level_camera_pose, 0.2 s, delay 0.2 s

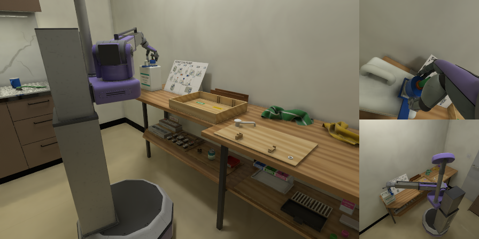R -248 196 1932, 0 100 0, 88 0 48, 57, tips 15 11 122, 23 83 123, 6 84 123, -8 30 73, -18 31 65. Base. Camera 1254, -1 37 93, 100 2 0
R438549733500600500588500548057t500500500i500500500m500500500r500500500l500500500 B500500500

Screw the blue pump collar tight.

R438549732500600500540500592058r500501504l500501504
